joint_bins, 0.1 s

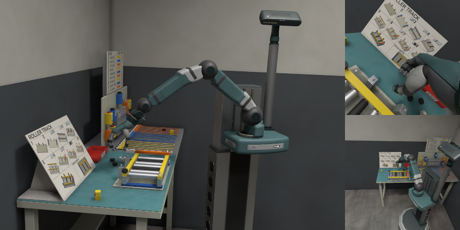R joints 94 42 85 15 11, 30 -682 135, 11 -4 -99, -23 -97 1, 37, tips 15 20 124, 24 73 125, 6 73 126. Torso joints 645. Base. Camera 1680 -941 628, -94 30 -19, 29 96 4

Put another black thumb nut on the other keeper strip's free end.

134 131 122 135 120 100 128 128 128 128 128 128 128 128 128 128 128 128 128
